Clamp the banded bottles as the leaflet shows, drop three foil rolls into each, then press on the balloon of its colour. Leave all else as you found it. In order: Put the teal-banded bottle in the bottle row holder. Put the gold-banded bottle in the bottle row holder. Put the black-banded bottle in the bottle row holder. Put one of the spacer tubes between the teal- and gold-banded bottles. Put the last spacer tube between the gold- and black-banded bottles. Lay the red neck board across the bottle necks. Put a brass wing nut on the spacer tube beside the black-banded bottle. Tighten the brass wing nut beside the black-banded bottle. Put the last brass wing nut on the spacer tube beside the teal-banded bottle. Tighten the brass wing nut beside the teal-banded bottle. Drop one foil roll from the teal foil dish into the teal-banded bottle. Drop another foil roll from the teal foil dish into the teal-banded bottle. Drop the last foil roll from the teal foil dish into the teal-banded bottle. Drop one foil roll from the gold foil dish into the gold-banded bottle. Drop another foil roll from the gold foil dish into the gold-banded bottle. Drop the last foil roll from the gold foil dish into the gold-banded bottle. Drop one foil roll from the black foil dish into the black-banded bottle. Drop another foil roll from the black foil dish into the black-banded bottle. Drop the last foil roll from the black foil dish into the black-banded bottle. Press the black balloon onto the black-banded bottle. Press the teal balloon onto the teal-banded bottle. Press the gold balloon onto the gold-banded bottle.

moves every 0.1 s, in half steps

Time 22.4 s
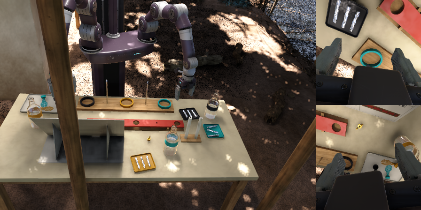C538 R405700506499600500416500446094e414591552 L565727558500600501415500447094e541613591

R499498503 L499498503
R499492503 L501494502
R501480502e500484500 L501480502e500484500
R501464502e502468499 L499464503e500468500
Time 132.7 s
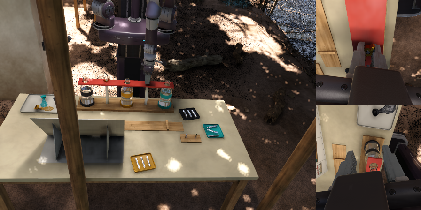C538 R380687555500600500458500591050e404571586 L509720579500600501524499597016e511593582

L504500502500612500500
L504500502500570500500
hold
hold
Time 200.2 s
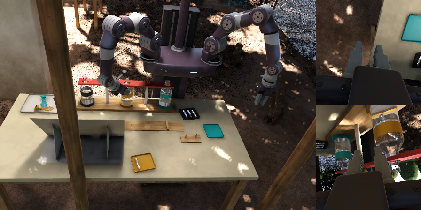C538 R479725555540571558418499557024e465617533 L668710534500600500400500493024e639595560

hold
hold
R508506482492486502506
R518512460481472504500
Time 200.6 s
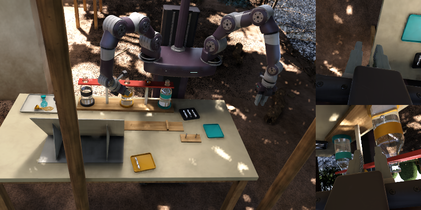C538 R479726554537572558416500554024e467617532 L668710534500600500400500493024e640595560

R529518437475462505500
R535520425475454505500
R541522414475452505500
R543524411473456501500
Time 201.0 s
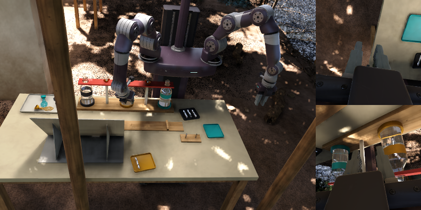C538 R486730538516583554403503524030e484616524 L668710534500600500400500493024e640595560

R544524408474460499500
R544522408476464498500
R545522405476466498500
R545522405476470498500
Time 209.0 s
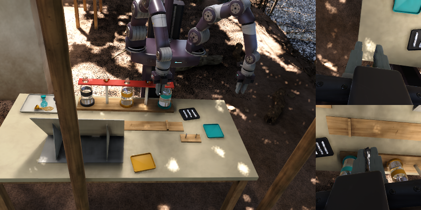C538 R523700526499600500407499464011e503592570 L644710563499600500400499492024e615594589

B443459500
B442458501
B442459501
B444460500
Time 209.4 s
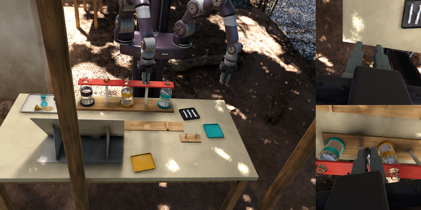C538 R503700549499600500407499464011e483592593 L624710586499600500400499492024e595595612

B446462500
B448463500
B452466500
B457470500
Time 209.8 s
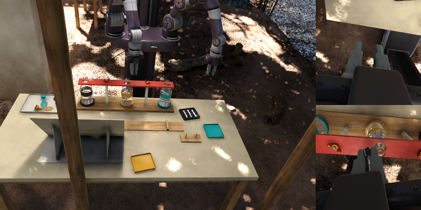C538 R485700570499600500407499464011e465592613 L606710606499600500400499492024e577595632

B464474500
B470478500
B477483501
B483488501
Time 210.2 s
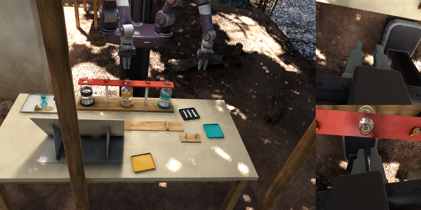C538 R474700582500600500407500464011e455592626 L595710619500600500400500492024e567595645

B491494500
hold
hold
hold
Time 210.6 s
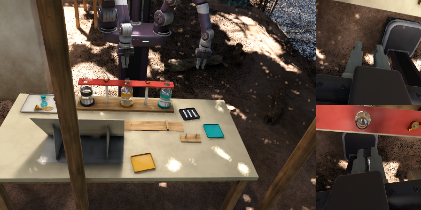C538 R473700584499600500407499464011e453592628 L594710621499600500400499492024e565595647

hold
hold
hold
hold
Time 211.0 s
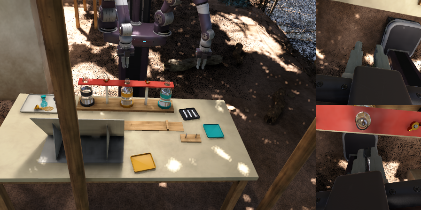C538 R473700584499600500407499464011e453592628 L594710621499600500400499492024e565595647

hold
R500500496487492494500
R500502491472482488500
R500500488463474487500
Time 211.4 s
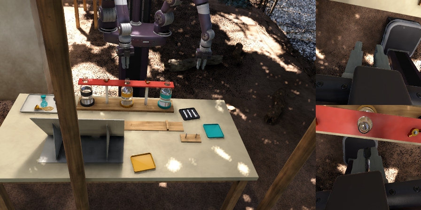C538 R473700583504599491409500458011e452590630 L594710621499600500400499492024e565595647

R502500487458472487500
R503500485455470489500
R503500485453472490500
R502500487451476491500
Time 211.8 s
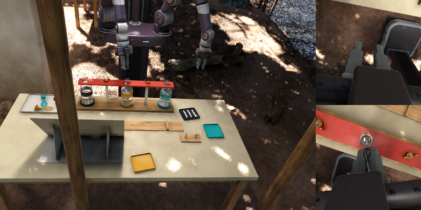C538 R474701580517591462420491441011e449589635 L594710621499600500400499492024e565595647

R501498486449478492500e494518510 Le502500499
R499496487454482487500
R503496489459486480500
R505496493465490471500
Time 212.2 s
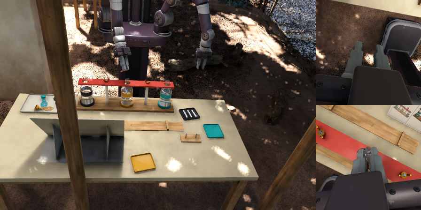C538 R476701577532572438427478436011e448594635 L594710621499600500400499492024e565595647

R504498495470492468500
R504498495473492465500
R504498495474492462500
R505496497474492459500
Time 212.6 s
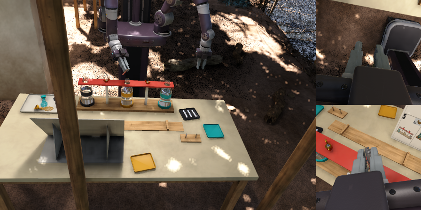C538 R477700575551548429425483436011e445604627 L594710621499600500400499492024e565595647

R504496500476490458500
R504496500477488456500
R503496501477488456500
R502496503479490459500
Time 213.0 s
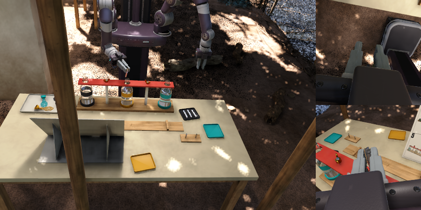C538 R479699575567518427427495432011e439620617 L594710621499600500400499492024e565595647

R500496504480490465500
R499498505488494479500
hold
R498498504499498498500
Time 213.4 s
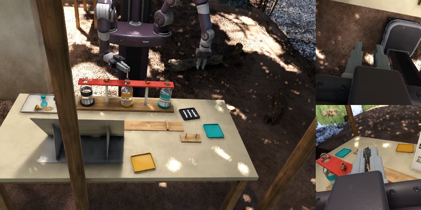C538 R479699576571500430430501429011e437630614 L594710621499600500400499492024e565595647

R498498501
hold
hold
hold
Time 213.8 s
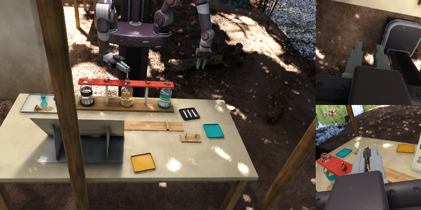C538 R479699575572500430430501428011e437630614 L594710621499600500400499492024e565595647

R499516503
R499532503
R498540504
R497538502
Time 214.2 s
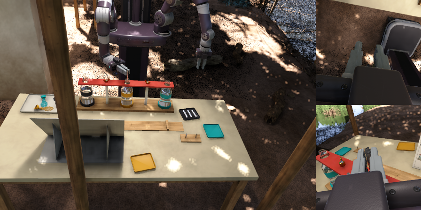C538 R479705576572500430430501428011e437636612 L594710621499600500400499492024e565595647

R497524502500502500500
hold
hold
R499498503
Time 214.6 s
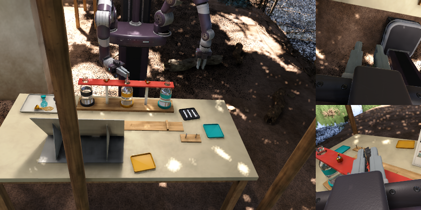C538 R479708576571500430430501429011e437640612 L594710621499600500400499492024e565595647

R499498503500500500513
hold
hold
hold
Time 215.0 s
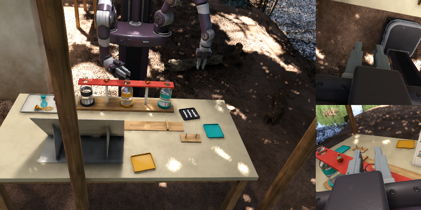C538 R479708576571500430430501429024e437640612 L594710621499600500400499492024e565595647

hold
hold
R487476501504506507500 L489522481492498491506
R471454502509512516500 L481546458483498482500
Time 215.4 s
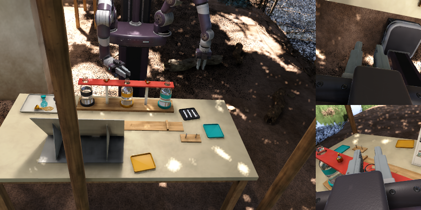C538 R478706576570502429428500430024e437637612 L593712619502600498400502492025e565595646

R448450506515522526500 L472562442475496480500
R424458509520532535500e492434523 L469570435469496478500e487552457
R414468510524534537500 L469570433467496478500
R410476512528534537500 L467568429466496480500
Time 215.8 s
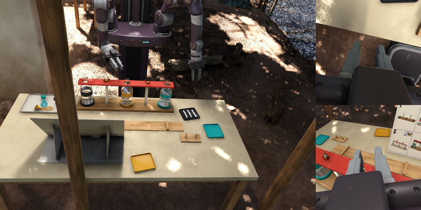C538 R464698577551526418417491445024e434614619 L588727607517596480402515487030e563606637

R403484516529536534500 L460564426462494485500
R395492518531536533500 L459566429457492490500
R390500521537536532500 L456568426453492499500
R388508525539538528500 L453566426450494505500
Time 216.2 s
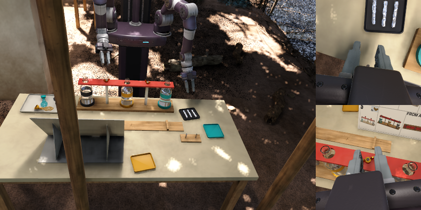C538 R443696580521554419409480463024e431596632 L580742591525585455404516477030e559624626

R387516528542540522500 L451560431451496512500
R391520530545540514500 L456550442458498515500
R394522533545542506500 L468532465472500511500
R399524532545544498500 L484510488
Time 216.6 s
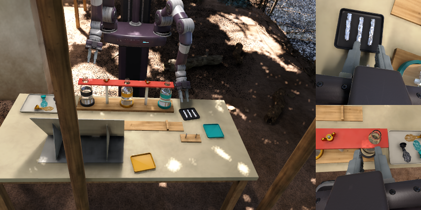C538 R420700586493578438404478483024e427588638 L571753579521572434404501472030e558642621

R403526532542546490500
R407524530539546484500
R411522530536546482500 L500498500
R414522531535546480500
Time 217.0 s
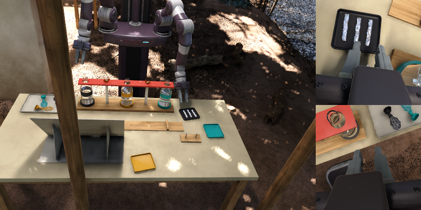C538 R401706592487593466401490510024e418588636 L571753578520571432404500472030e558643621

R416520530534546478500
R412516532531546478500
R419512532530544480500
R431508528527538482500
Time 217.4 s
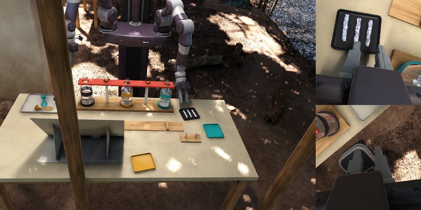C538 R384710598496600492408499540024e406592632 L571753578520571432404500472030e558643621

R455504519519524489500
hold
hold
hold
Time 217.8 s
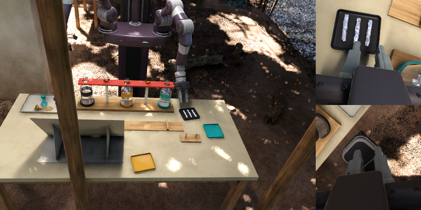C538 R378710600500600500413500550024e402595631 L571753578520571432404500472030e558643621

hold
hold
hold
L501498502
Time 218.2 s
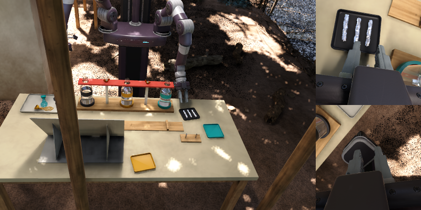C538 R378710600500600500413500550024e402595631 L571753578520571432404500472030e558643621

hold
hold
L506512478498500501490
L512526456499502503500
L513536454
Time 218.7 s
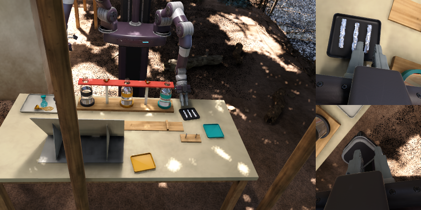C538 R378710600500600500413500550024e402595631 L573757572519571432404499473020e558646620

R500498500 L511538464500500500500
L507536480
L502528496
L499514503
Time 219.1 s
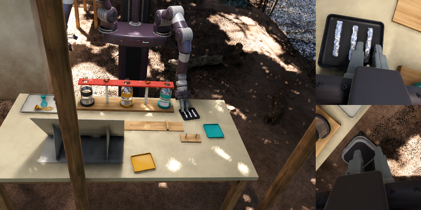C538 R378710600500600500413500550024e402595631 L574764568519571432404500473020e558654618

hold
hold
hold
L501498502500500500489
hold
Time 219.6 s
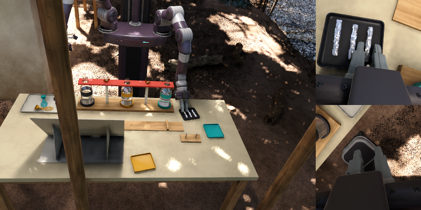C538 R378710600500600500413500550024e402595631 L574764568519571432404500473011e558655618

hold
hold
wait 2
L500472500500510493500
L500446500504522484500
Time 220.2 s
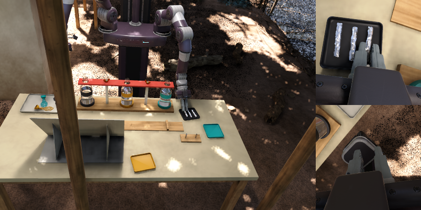C538 R378710600500600500413500550024e402595631 L574761568518571432403503478011e558653618

L498442501506532474500
L498456501506540467500
L498466501507546464500
L498470501507548464500
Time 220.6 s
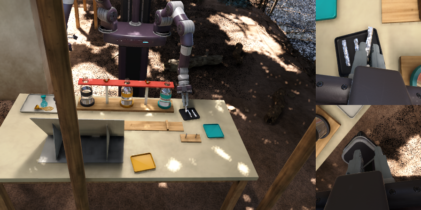C538 R378710600500600500413500550024e402595631 L573752568514570430404527508011e559643620

L497466499507548464500
L497456499507546464500
L494438501507544464500
L488420500504546463500
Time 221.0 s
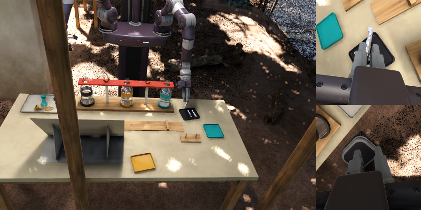C538 R378710600500600500413499550024e402595631 L572741568509570430423550540011e559634623

L480402498505546465500
L470394496503546466500
L453400495503546468500
L437412495503548468500
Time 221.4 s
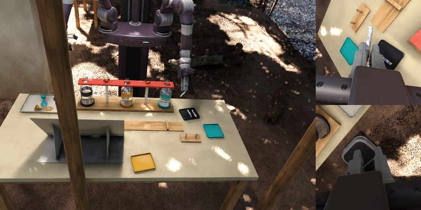C538 R378710600500600500413500550024e402595631 L564720567503571429456565563011e553616629

L418430494502550471500
L404448497500552472500
L396464499499554473500
L394470503498554476500
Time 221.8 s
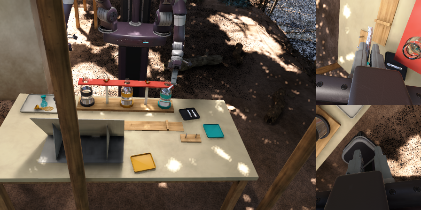C538 R378710600500600500413500550024e402595631 L544710566492571430498570572011e543605633

L394472503496554477500
L393474506495554475500
L394474508495554475500
L397476508493554476500
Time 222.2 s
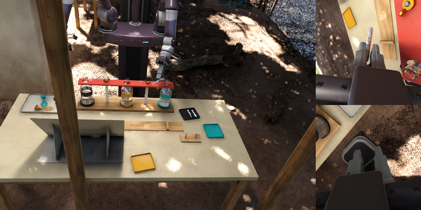C538 R378710600500600500413500550024e402595631 L522704567479572434538568562011e533601637

L396476507491554475500
L396476507489554476500
L397478508489554476500
L397480508489554476500
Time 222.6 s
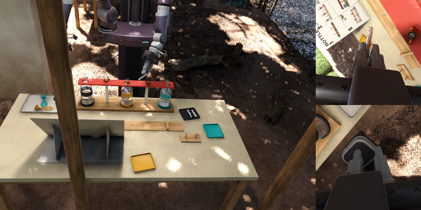C538 R378710600500600500413500550024e402595631 L500700569468572439570561536011e524598640

L396482507487554477500
L396484507485552478500
L396488507484552479500
L394490508483554478500
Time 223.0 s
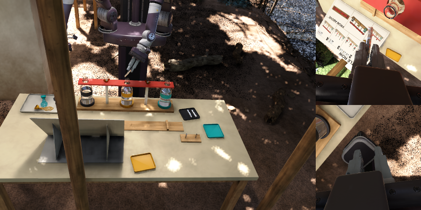C538 R378710600500600500413500550024e402595630 L478697569458573446587549499011e516598640

L392492509481552479500
L391494507479552480500
L388496506477552481500
L387498504477550481500
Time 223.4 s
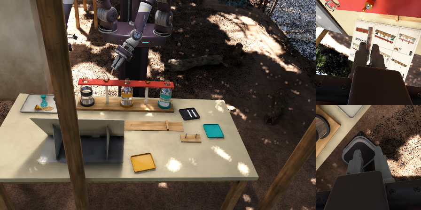C538 R378710600500600500413500550024e402595631 L455697570451572452586531459011e506601639

L386500505477548481500
L386502505476548482500
L386506505475544484500
L389510503476542486500
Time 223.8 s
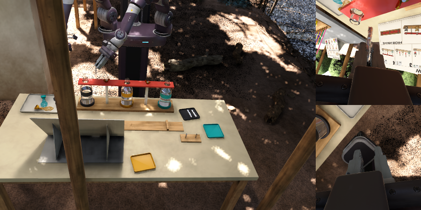C538 R378710600500600500413500550024e402595631 L431698571445572457569510428011e495607636

L403510503481534490500
L421510503487524494500
L454504503492514498500
L483500503
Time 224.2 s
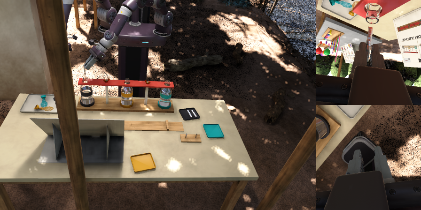C538 R378710600500600500413500550024e402595631 L417700571443571460557499418011e486612633

hold
hold
L501514502501498502500
L499532503
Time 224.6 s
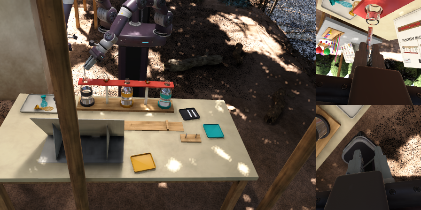C538 R378710600500600500413500550024e402595631 L417703571442571459558500418011e485614633

L499540503
L502538503
L504522502
L504506502
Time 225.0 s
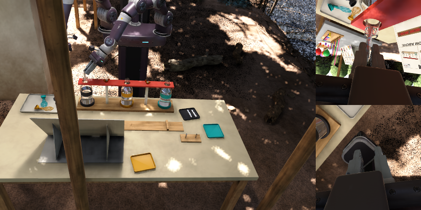C538 R378710600500600500413500550024e402595631 L417709571442571459558501418011e485621633

hold
hold
hold
hold
L501498502500500500513
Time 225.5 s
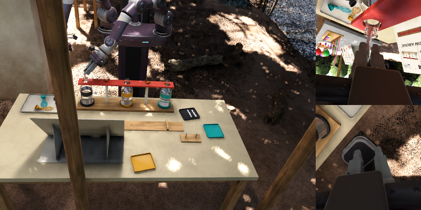C538 R378710600500600500413500550024e402595631 L417709571442571459558501418012e485621633

hold
hold
hold
hold
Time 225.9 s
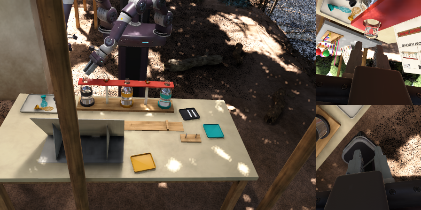C538 R378710600500600500413500550024e402595631 L417709571442571459558501418024e485621633

hold
hold
hold
L504498502
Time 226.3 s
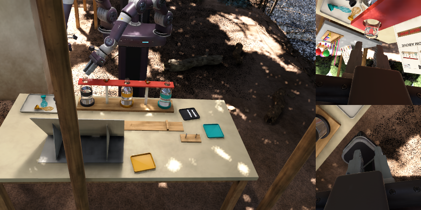C538 R378710600500600500413500550024e402595631 L417709571442571459558501418024e485621633

hold
hold
hold
L505484501500490504506
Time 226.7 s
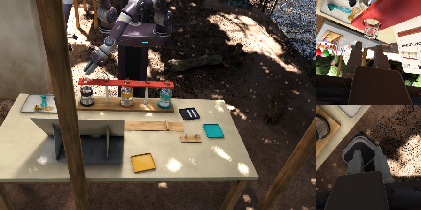C538 R378710600500600500413500550024e402595631 L417709571442571459559501419026e485621633

L511474499500478509500
L520476495502468508500
L530488497507460508500
L542494497518456511500
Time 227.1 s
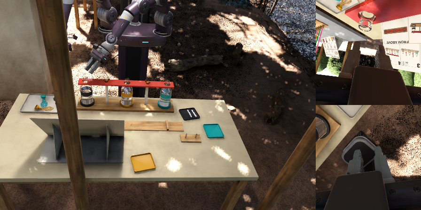C538 R378710600500600500413500550024e402595631 L422705570450569448577508436030e489623639

L554498497529456514500
L565498493532456516500
L571500492532454516500
L577500493531452514500
